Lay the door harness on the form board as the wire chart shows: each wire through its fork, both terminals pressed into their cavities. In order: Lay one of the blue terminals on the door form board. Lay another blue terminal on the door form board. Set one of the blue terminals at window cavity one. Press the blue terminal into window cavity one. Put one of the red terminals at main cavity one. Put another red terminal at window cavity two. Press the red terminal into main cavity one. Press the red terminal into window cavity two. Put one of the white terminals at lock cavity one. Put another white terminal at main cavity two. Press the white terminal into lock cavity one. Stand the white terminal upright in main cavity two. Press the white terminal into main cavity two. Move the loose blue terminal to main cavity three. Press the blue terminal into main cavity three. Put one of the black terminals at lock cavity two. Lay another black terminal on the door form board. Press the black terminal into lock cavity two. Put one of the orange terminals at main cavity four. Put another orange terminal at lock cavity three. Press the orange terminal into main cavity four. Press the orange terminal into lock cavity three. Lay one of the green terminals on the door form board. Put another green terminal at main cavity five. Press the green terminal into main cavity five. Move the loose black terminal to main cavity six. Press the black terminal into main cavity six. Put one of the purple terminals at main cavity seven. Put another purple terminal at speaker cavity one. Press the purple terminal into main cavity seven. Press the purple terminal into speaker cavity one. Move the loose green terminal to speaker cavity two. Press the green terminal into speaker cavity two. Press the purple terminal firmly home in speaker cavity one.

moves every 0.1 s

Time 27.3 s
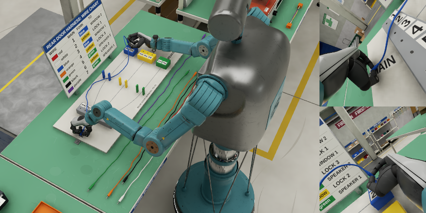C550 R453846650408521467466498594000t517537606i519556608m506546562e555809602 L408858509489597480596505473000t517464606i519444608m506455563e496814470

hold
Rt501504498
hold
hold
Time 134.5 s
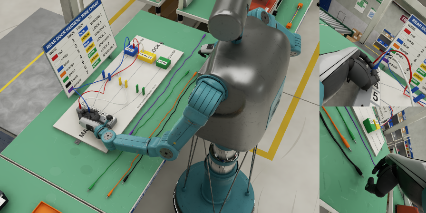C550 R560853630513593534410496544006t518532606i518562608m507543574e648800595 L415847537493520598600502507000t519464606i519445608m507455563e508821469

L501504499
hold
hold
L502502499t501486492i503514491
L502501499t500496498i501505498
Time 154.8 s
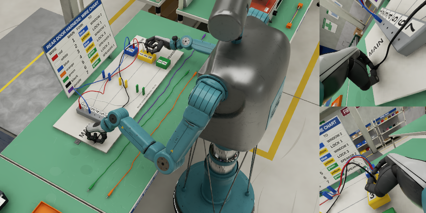C550 R478844636417534456453500588006t518532607i518561607m507545563e593821601 L425858499487597478595505468000t517464606i519445608m506455563e507818452

R499499500500500500500t499501499i500501500m500498507
Rm500498508
Rm499500506
Rm499500504
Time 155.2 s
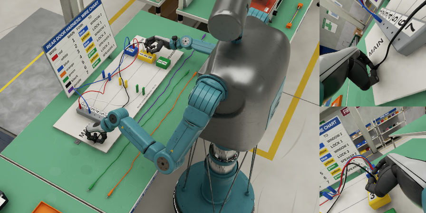C550 R478844636417534456453500588005t518533606i518561607m506543572e593821601 L425858499487597478595505468000t517464606i519445608m506455563e507818452

Rt500502500i500498500m500500503
Rt500505500i500495500
R501501500
Ri501495500
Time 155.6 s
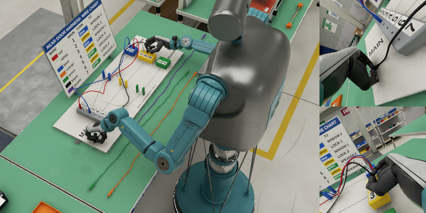C550 R478844636417534456453500588000t518536606i518557608m507543574e593821601 L425858499487597478595505468000t517464606i519445608m506455563e507818452

Rt500497500i501495500
Rt500500498i501497498m500500499 Lt502494498i502507495
Rt501509494i502491494m500500497
Rt502518489i503487489
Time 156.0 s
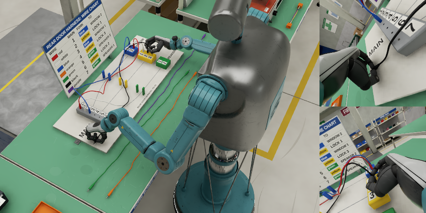C550 R479844636417534456453500588000t518536605i520555607m507543573e593821601 L425858499487597478595505468000t518464606i520445608m506455563e507818452

Rt502518489i503485489m500500497
R500500500t502518490i503484489m500500497
Rm500500497
R500502500i504483489m500500497
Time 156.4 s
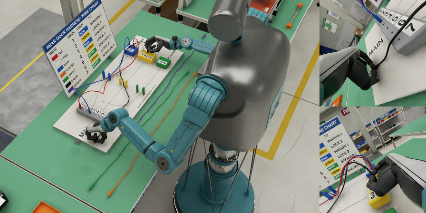C550 R478844636417534456453499588000t518538604i519554607m507543569e593821601 L425858499487597478595505468000t518464607i520445608m506455563e507818452

R500504499t502517490m500500497
R500507499
R501510499t502518489i504483488m500500497
R501512498
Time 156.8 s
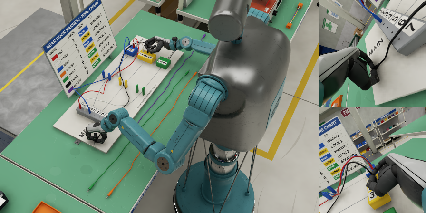C550 R478844636416533457454499589000t519538604i519554607m507543565e593821602 L426858499487597478595505468000t518464607i520445608m506455563e507818452

R501513498
R501512498t502518490m500501498
hold
hold
R501507499t501516491i503485490 Lt500497499i500503498
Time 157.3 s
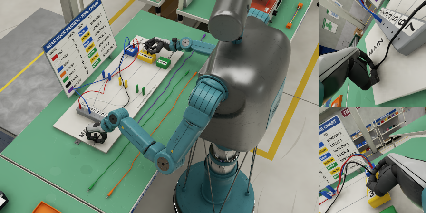C550 R478846636416534457454499589000t519538604i519554607m507544563e592821602 L426858499487597478595505468000t518464607i520445608m506455563e507818452

R501505499t500507497i501494496m500499504 Lt500499500i500501500
R500503499t499497502i499504500m499499509 L500501500t500501500i500499500
R502500500500499499500t499493503i499508501m499500508 L501499500t500502500i500498500
R509495502505498495500t499493503i499508501m500500505 L502491497500501500500t500503500i500498499
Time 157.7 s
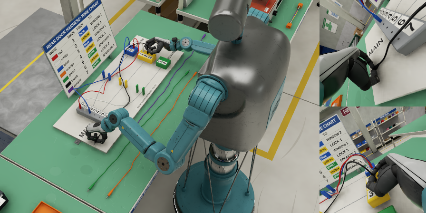C550 R479846636417535456453499588000t518535606i518558607m506543571e593821602 L426858499487597478595505468001t518465607i520443608m506455563e507818451

R519488505511497490500t499495501i499506501m500500502 L502484494t500503500i500497500
R527487504514496488500t500499499i500502500m500500502 L504482487499502501500t500503500i499495500m500501502
R530489501514496488500m500500502 L506486480498502501500t500501500m500501506
R532492497515497489500i500499500 L507490474498502501500i499498500
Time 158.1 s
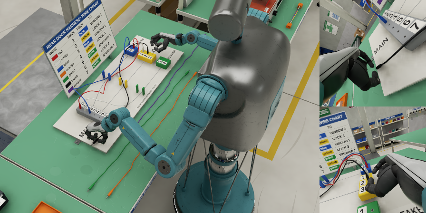C550 R489842637426555460448491585007t518531606i518563608m506543573e601820602 L427851494486596477594506466006t518468607i519439608m506456565e508817446

R533493494516497490500 L508492471498503501500m500500506
R534494493516497490500 L509494468498503501500i499500500m500500506
R535495492515496490500 L510495467498503500500
R534496492515496490500 L510495467498503500500m500500503
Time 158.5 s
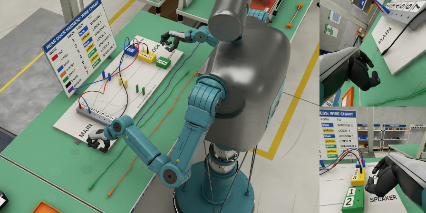C550 R504840635437573473442480579007t518532606i518563608m506543574e614819599 L431848481483595475592506461006t518468607i518438608m506456573e513813433

R533496492515497489500 L509495467497503501500
R531498490515497489500 L509497468
R529500489514496488500 L508498469498502501500
R526503488513496487500 L508500470498503501500
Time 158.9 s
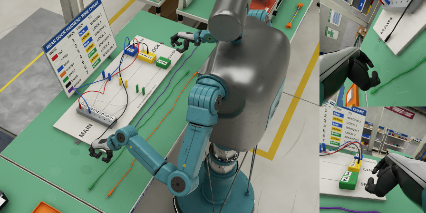C550 R518840632451586487435473571007t518532606i518563608m506543574e625816596 L435847467481594473590506458006t518468607i518438608m506457574e519807421

R524505487512496486500 L507502471499503500500
R521508485511497485500 L507503472499502500500
R519510484511497485500 L506504472499502500500
R518511484511496484500 L506505472499502500500
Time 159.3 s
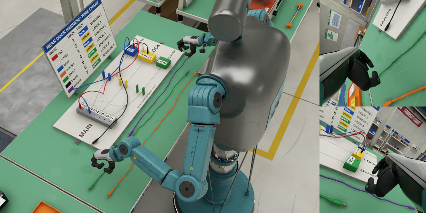C550 R528843626470595501426476563007t518532606i518563608m506543574e630815592 L438848456480594472589506454006t518468607i518438608m506457574e526800412

R518511484511496484500 L506506472
R517511484510497484500 L506506473499501500500
R517511484510497485500 L506506472499502500500
R518510484510497485500 L506505472499502500500
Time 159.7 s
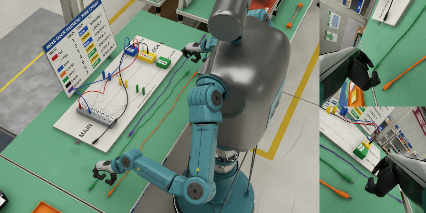C550 R536848620491598516419484556007t518532606i518563608m506543574e632815588 L441850444479594472588505452006t518468607i518438608m506457574e532794407

R519511484511497484500 L506505472499502500500
R518512484511497484500 L506505473499502500500
R516512484510497485500 L506505475499502500500
R510507490506498490500 L504503484
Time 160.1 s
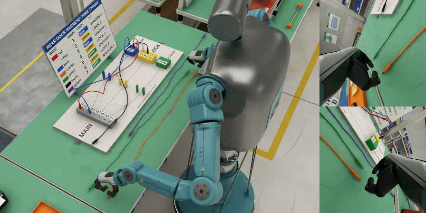C550 R545852614512594531414494551007t518532606i518563608m506543574e633815583 L443852433478593472586505449006t518468607i518438608m506457574e536788403

R504502497
L500500499
hold
hold
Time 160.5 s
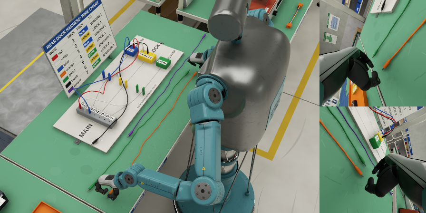C550 R546853614515593533413496550007t518532606i518563608m506543574e633815582 L444852431478593471586505449006t518468607i518438608m506457574e537787402

R496508494500499500500 L503509506
R493516490 L505517512
R492518489500499500500 L505518512
R494515492 L504514510
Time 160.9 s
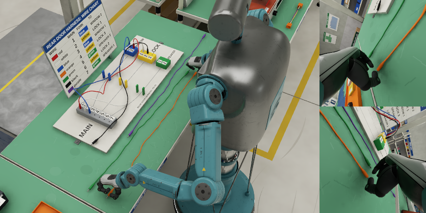C550 R544858610515593533413496549007t518532606i518563608m506543574e631817580 L445858434478593471586504449006t518468607i518438608m506457574e538792405

R497511495 L502511506
R499509498t500502501i500497500 L501509503t500497500i501503500
R499506499t500504501i501495500 L501506501t500495500i501505500
R500504499t500504500i501495500 L501504500i501505500
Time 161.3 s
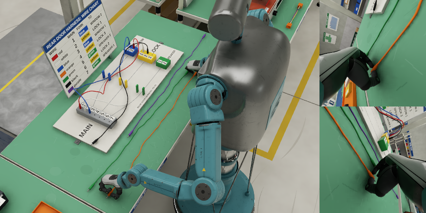C550 R543861609514593534413496549004t518533606i518560608m506543574e630817578 L446861436478593471586505449003t517466606i519440608m506456574e538794407

Ri501495500 Li500505500
Rt500502500i500495500 Lt500502500i500505500
Rt500498500i500498500 Lt501500498i500503498
Rt500501499i500498499m500500499 Lt501495496i501505496m500500497
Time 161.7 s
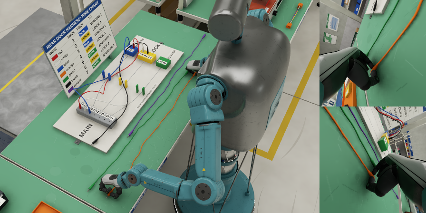C550 R543861609514593534413495549000t517535606i519556608m506543574e630817578 L446861436478593472586505449000t517465606i519444607m506456574e538794407

Rt501505497i501494497m500500497 Lt502491495i502508495
Rt502509495i502492495 Lm500500497
Rm500500497 Lt501490496i501509496m500500497
R501501500t502510495i502490495m500500497 L501501500499501500500i501509496m500500497
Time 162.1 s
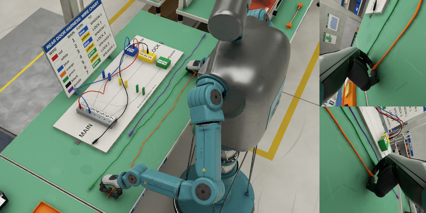C550 R543861609514593534413496549000t518536605i519556607m506543571e630817578 L446861436478593472586505449000t518465605i519444607m506456570e538795407

R499493502504500498500i501490496m500500497 L499493503495500502500m500500497
R497483506509500495500m500500497 L496483508492500505500
R495474513511500495500t501508496i501492496m500500497 L492474516490500507500t501492496i501508496m500500497
R493470520511500495500t500505498i501495497m500500497e484506512 L489470522490500508500t501495498i500505498m500500497e494513511
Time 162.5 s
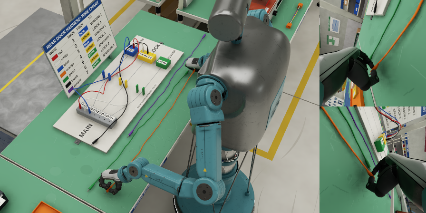C550 R542855612518589543413495548000t518535606i519556608m506543567e627819578 L444855439472589463585505448000t517464606i519444608m506456567e539798410

R491468527510500497500t500504498i500496497m500500497e482506518 L486468529492500508500t501497499i500504498m500500497
R490468532509501498500e482505521 L484468535494500507500t501497498m500499497
R490472536507501500500i500496498m500501498 L482472540496501506500
R490475539505501501500 L481475543499502505500
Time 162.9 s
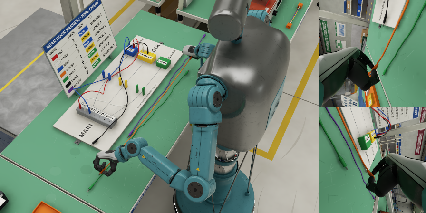C550 R538842625521582553413491548000t518535606i519556608m506544564e619821587 L437842453463581455584509447000t518465606i519444608m506455563e531805416

R489480541504500502500 L480480545501503504500
R487483542503500503500 L479483546502503504500
R484487541503500504500 L476488544502502504500t500495498i501505497
R480491539503500504500t500505498i501495497m500501499 L472492543502502504500t500496499i501504498
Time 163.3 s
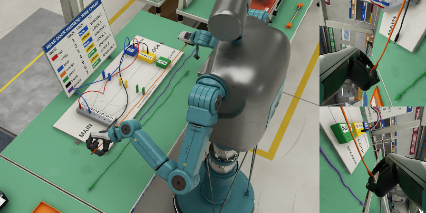C550 R532834643518580557413486548000t518535606i519556608m506544563e613820597 L428834472457580457582515445000t518465606i519444608m506455563e518811428

R474495538503500504500t500504498 L468495541502503504500t500495498i501505497
R470498537502500504500t500505498i501494497 L465498538503503503500t500494497
R465500535502499503500t500507497i501493496 L461501536503502503500t500493497i501507496
R462502533502499503500 L459502534502502503500t500492496i502508495
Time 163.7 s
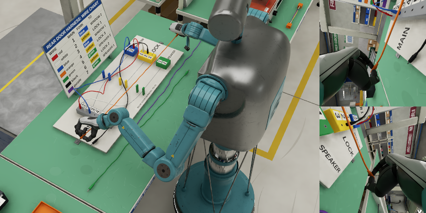C550 R519833658515579560414480547000t518535606i519556608m506545562e601819605 L413833489452579461580520443000t518465606i519444607m506455563e505814443

R460504532502499504500t501509496i502492495 L457504533502502503500t500491496i502509495
R462504529502499504500t501510495i502491494 L460504530502502503500t500490495
R476502518 L475503519502501502500t500489495i501510494
R491501506t501511495i502490494 L491501506
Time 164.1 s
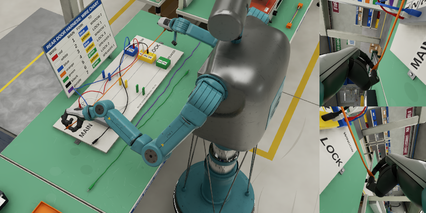C550 R505834670511578561415476547000t518536606i519556608m506545562e588817609 L397834501449578463578524442000t517464606i519444608m506455563e495812457

R499500500
Rt500507497i499493496 L500500498t501493497i502507496
Rt500503499i495496498 Lt500496498i501505497
R500501500t501503499
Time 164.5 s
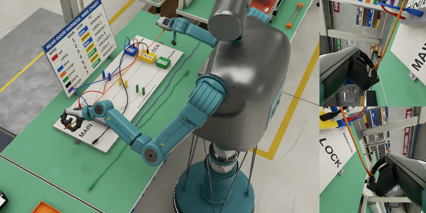C550 R504834670511578561415475546000t517536606i519556608m506545562e588817609 L397834501449578464578525442000t518464606i519444608m506455563e495812457

hold
L500501498
hold
L499501499
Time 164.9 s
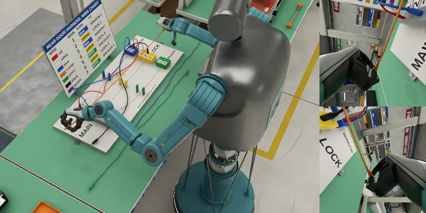C550 R504834670510578562415475546000t518536607i519556608m506545562e588817609 L397834500449578464578525442000t517464606i519444608m506455563e495812457

hold
hold
hold
Rt500505497 Lt500495498
